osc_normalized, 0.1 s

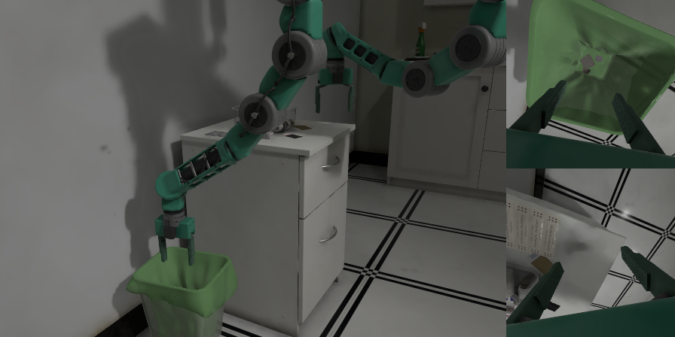R 475 26 710, 0 0 -100, 0 -100 0, 104. L 188 576 305, 0 0 -100, -35 -94 0, 81. Base. Camera -1016 415 962, 95 -6 -29, -7 -100 -2

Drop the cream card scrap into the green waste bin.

[0.000, 0.000, 0.000, 0.000, 0.000, 0.000, -1.00, -0.003, -0.001, 0.096, 0.000, 0.000, 0.000, -1.00, 0.000, 0.000, 0.000]
